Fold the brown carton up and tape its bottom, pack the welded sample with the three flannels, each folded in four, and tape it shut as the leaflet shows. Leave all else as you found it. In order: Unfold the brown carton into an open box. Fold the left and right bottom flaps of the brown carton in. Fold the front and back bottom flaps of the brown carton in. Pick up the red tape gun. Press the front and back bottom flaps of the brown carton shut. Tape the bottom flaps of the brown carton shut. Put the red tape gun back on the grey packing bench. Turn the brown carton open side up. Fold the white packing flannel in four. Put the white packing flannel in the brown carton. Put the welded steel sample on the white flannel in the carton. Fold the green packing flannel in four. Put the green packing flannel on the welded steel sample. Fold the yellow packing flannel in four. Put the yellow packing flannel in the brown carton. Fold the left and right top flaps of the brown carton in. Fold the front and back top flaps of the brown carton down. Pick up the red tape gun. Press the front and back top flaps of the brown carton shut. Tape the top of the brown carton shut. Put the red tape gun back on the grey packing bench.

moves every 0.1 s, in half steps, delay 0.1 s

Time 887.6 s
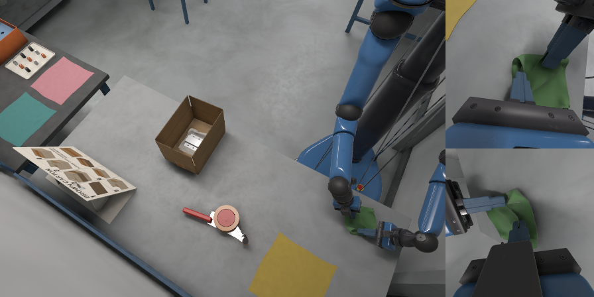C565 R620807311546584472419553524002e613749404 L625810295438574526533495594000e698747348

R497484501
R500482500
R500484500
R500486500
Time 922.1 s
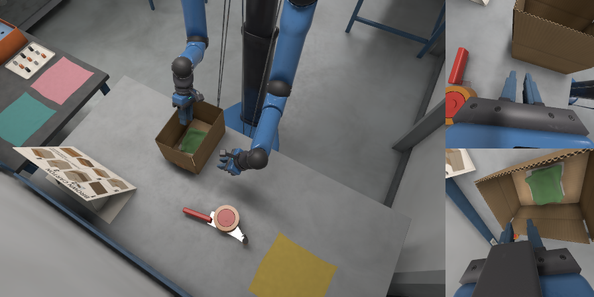C565 R448750396494590456551540576030e458735492 L482773358441577524538500593019e542730420

R498488496496500502500
hold
hold
hold
B500503500
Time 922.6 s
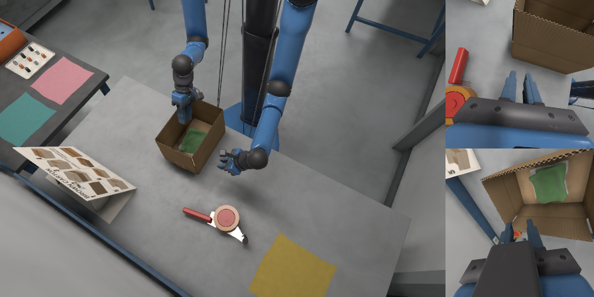C565 R447747395492588454551543574030e458735491 L482773358441577524538500593019e542730420

B501508500
B502514499
B503520499
B503526499
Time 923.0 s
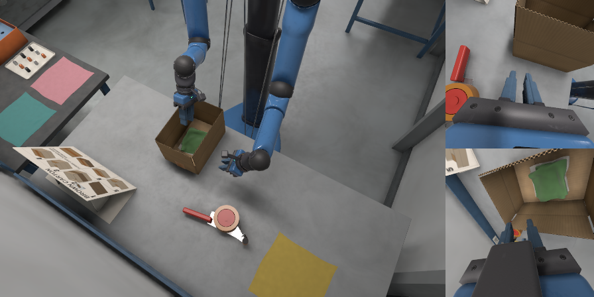C565 R449747394492588454551543574030e460735490 L484773356441577524538500593019e545730418

B504531499
B504536499
B505540499
B506545499
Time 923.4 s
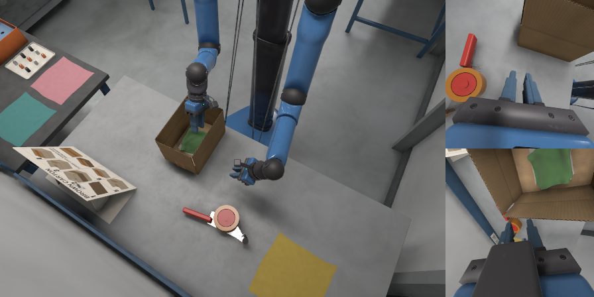C565 R462747384492588454551543574030e471735482 L497773347441577524538500592019e556730409

B506549498
B506552498
B507555499
B508559498
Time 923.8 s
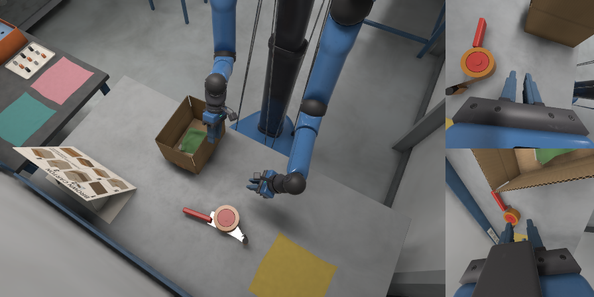C565 R480747371491588454552543574030e489735469 L514773333441577525538500592019e573730396

B508561498
B507562498
B508563498
B508563498
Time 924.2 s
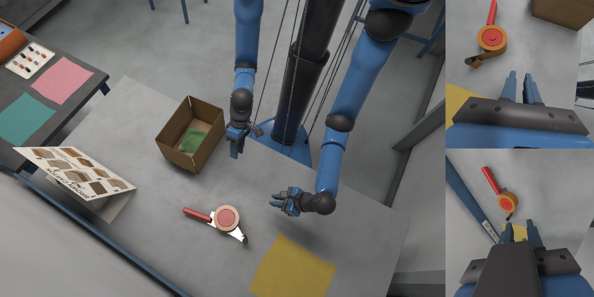C565 R502748355491588454552543574030e511735453 L536773317442577525539499592019e594730380

B508563498
B508563498
B508563498
B507561498
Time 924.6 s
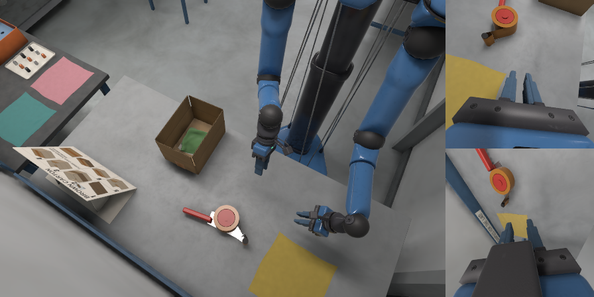C565 R521747340491588454552543573030e533735436 L555773302442577525540500592019e616730362

B507558498
B507556498
B507553499
B506549499
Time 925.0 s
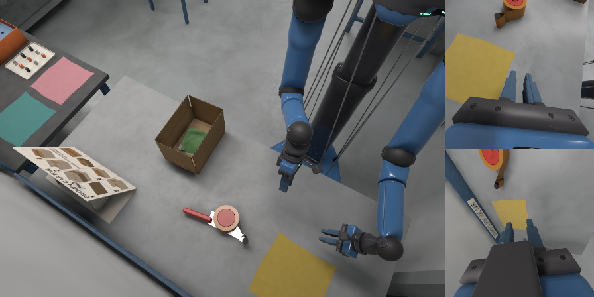C565 R544747322490588454553543573030e555735420 L578773284442577526540500592019e637730346

B506545498
B505541498
B505537499
B504532499
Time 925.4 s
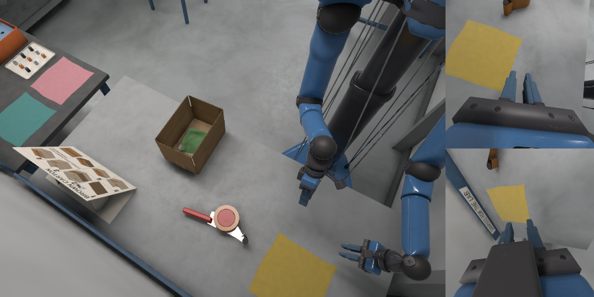C565 R558747311490588454553543573030e571735407 L591773273442577526541499591019e653730333

B503526499
B502520500
B502515500
B501509500
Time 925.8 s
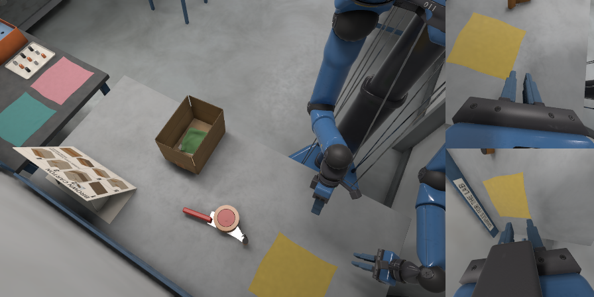C565 R568747303490588454553543573030e581735400 L602773265442577526541499591019e662730325

hold
hold
hold
hold
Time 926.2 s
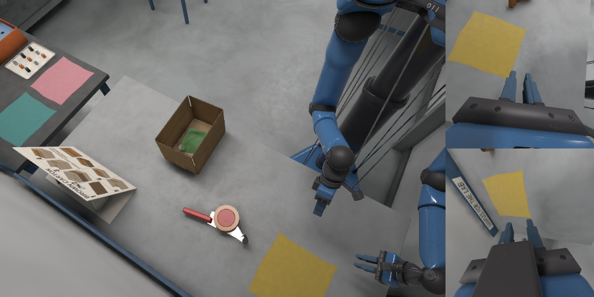C565 R569747303490588454553543573030e582735399 L602773264442577526541500591019e664730324

hold
hold
R496506495503500499500 L497500498499500497503
R487514490505498496500 L490502496497502493500
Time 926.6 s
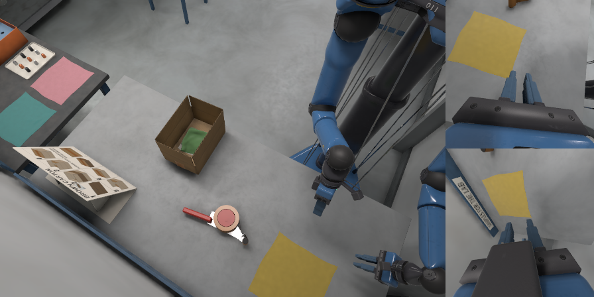C565 R569748303490589455553543573030e582735399 L602773264442577526541499591019e664730324

R480522483509498494500 L484502495495502490500
R474530477511498493500 L480504495492504486505
R470536472514496492500 L477504491491504485500
R467540470515496491500 L476504490490504482507
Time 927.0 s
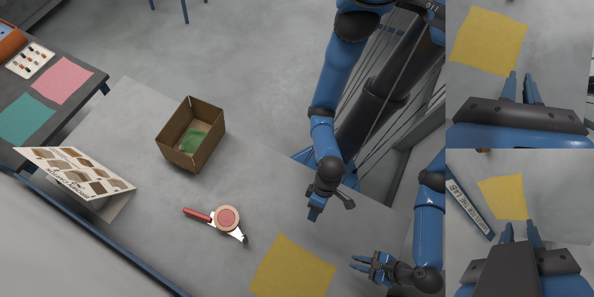C565 R564754299495592461554535577030e581734393 L599774263450583524543500590019e662729322

R467540470515496491500 L476506490490506482500
R465540469515496491500 L473504490490506482505
R465540469515496491500 L473504490491504480500
R465540469515496491500 L473504490488504481500
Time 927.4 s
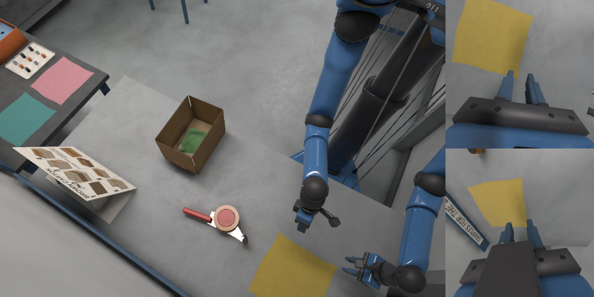C565 R556763291504596473554521582030e576731382 L593775261463591519547500589028e656726319

R465540469515498491500 L473504490488504481500
R467538470515498491500 L476504490490504482503
R470534472514496492500 L479502489492504483500
R475530475510496495500 L481502493492504486500
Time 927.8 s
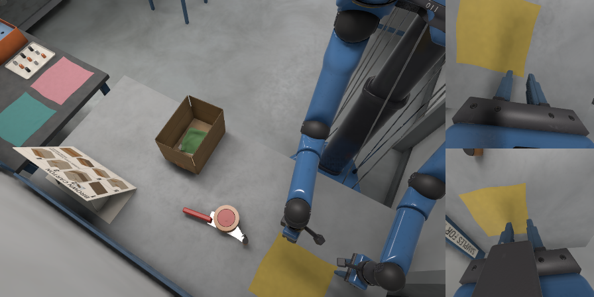C565 R549772284511598485552507585030e569725370 L587776259477597513549500587031e648722316

R480522483508498495500 L484500495495504490500
R486514489505500496500 L490500496497502493500
R493506496503500499500 L496500500498500496500
hold
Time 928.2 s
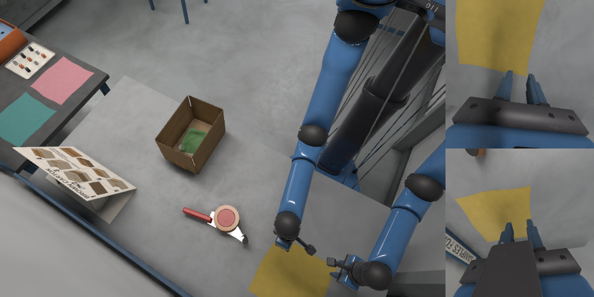C565 R545777281515598491551500586030e564718361 L584777257485598510551499586031e643719314

hold
hold
hold
R500506500e500508500 L500506500e500508500
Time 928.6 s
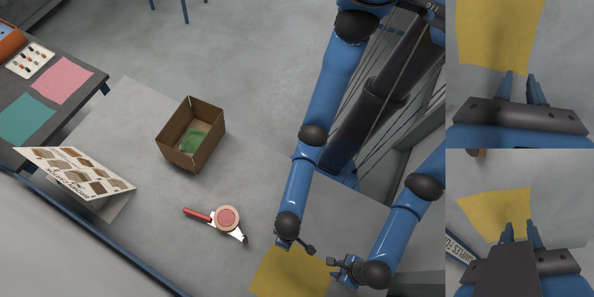C565 R545777281515599491551500586030e564718361 L584777257485598509551500586031e643719314

R500520500e500520500 L500520500e500520500
R500534500e500532500 L500534500e500534500
R500544500e500540500 L500544500e500540500
R500550500e500540500 L500548500e500542500
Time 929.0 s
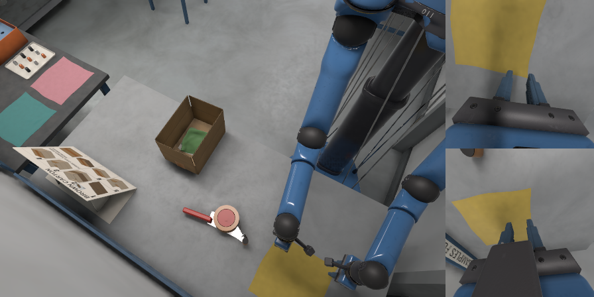C565 R545781281515599491551500586030e564722361 L584781257485598509551500586031e643723314

R500546500e500540500 L500546500e500540500
R500540500e500540500 L500542500e500540500
R500538500e500540500 L502538501e500542500
R500538500e500540500 L502536501e502542501
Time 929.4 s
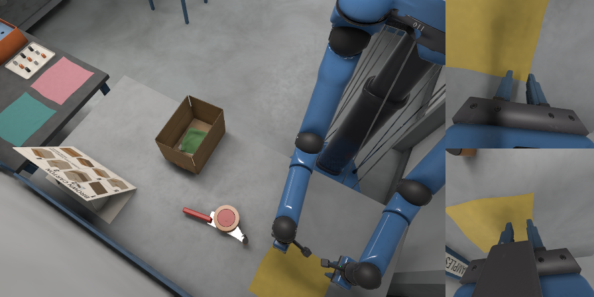C565 R545793281515599491551500586030e564731361 L584793257485598509551500586031e643732314

R502540501e500540500 L500540500e500540500
R502538501e500540500 L500538500e500540500
R500538500e500540500 L500538500e500540500
R500540500e500540500 L500540500e500540500
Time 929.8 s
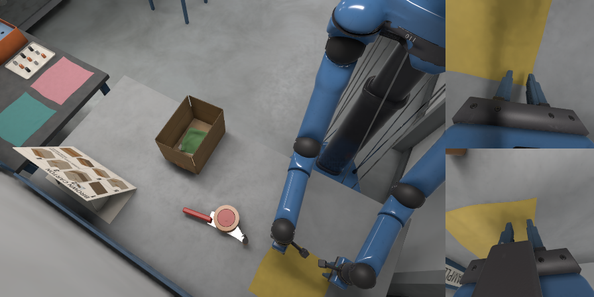C565 R545802281515599491551500586030e564740361 L584802257485598509551500586031e643741314

R500536500e500540500 L500538500e500540500
R500526500e500540500 L500526500e500540500
R500514500e500528500 L500512500e500528500
L502504501
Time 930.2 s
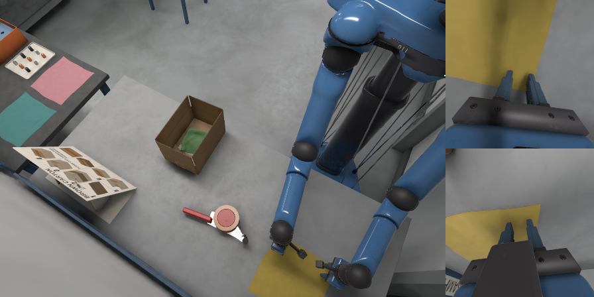C565 R545809281515599491551500586030e564749360 L584809257485598509551500586031e643750314

hold
hold
hold
R500502500
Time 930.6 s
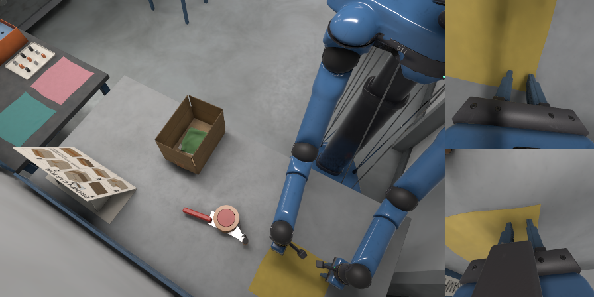C565 R545809281515599491551500586030e564751360 L584809257485598509551500586031e643752314

R499510502 L497508501
R498514503498500499500 L496516502
R498510503 L499512502
R499504502
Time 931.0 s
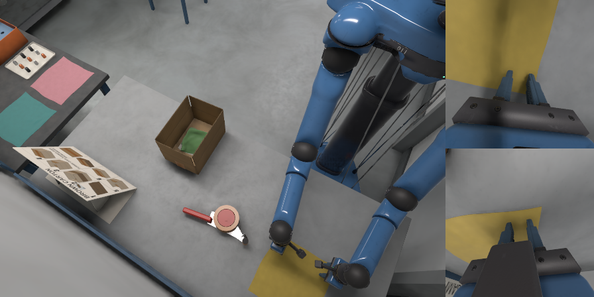C565 R545811281515598491551500586030e564751361 L584811257485598509551500586031e643752314

hold
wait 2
R500502500 L500500500
R502504501 L499502502
R502504501 L499504502
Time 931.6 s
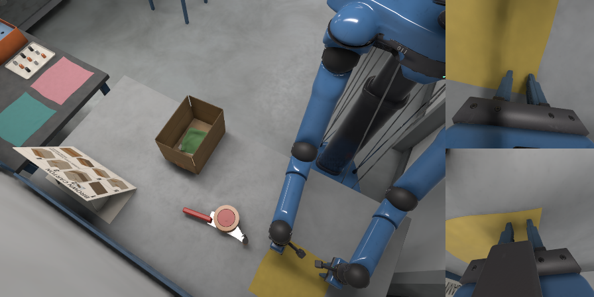C565 R544812281515598491551500586030e564751361 L584812257485598509551500586031e643752314

hold
R504504505 L504504505
R509504512 L507506511
R515504521 L513504520
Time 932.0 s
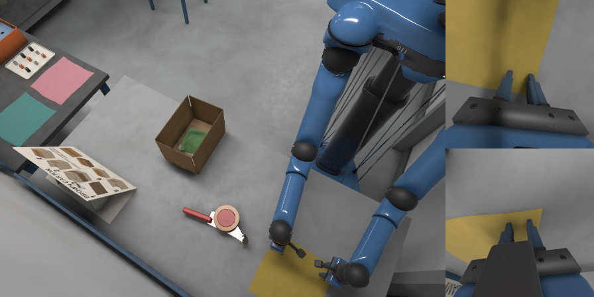C565 R545812281515598491551500586030e564751361 L584812258485598509551500586031e643752315

R519504526 L520504529
R523504531 L524506534
R526504535 L525506536
R526504537 L526506537
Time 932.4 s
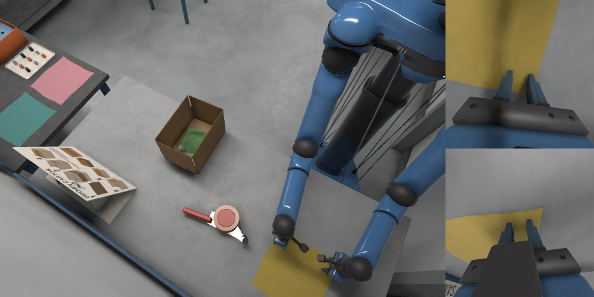C565 R548812287515598491551500586030e567756367 L588812263485598509551500586031e647756320

R526504537 L526506537
R526504537 L528506538
R526504537 L527506540
R526504537 L525506539
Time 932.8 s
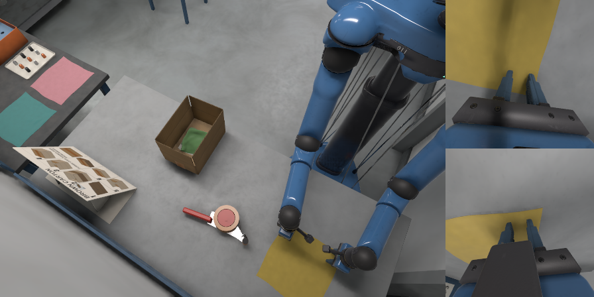C565 R554812295515598490551501586030e571760375 L593812271485598509551500586031e653761327

R526504537 L526506537
R526504537 L526506537
R526504537 L527506540
R526502537 L527506540
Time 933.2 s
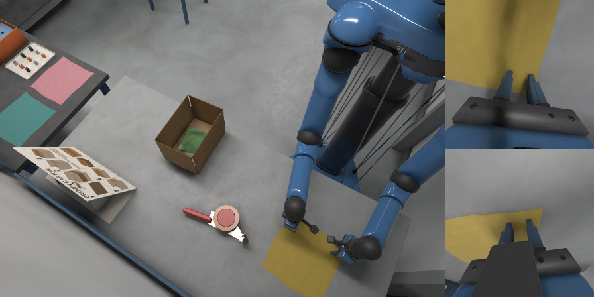C565 R560812303515598490551501586030e575764384 L599812279485598509551500586031e658765335

R527502536 L526506537
R525504532 L524506534
R520504529 L522506530
R515502521 L516504524
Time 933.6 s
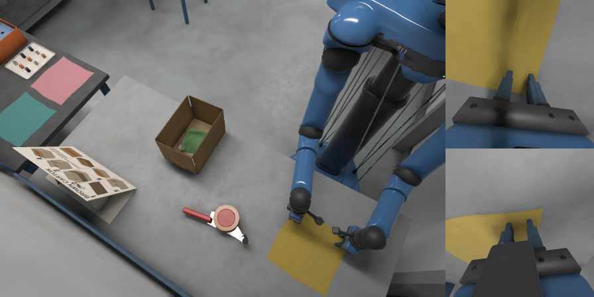C565 R565812310515598490551501586030e578767392 L604812287485598509551500586031e664767342

R510504514 L511504516
R505504508 L506506509
hold
hold
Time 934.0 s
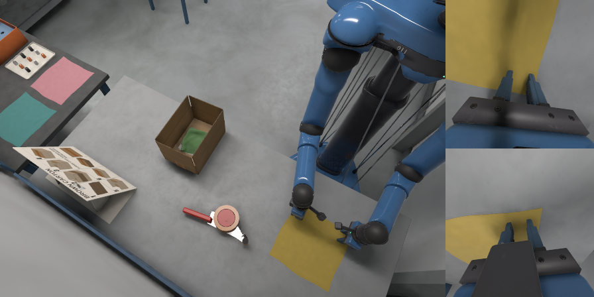C565 R567812314515598491551500586030e579767395 L607812290485598509551500586031e667768345

hold
R501492498 L500494500
R498482496 L498484496
R489476484 L492476483
R479476473 L483476471
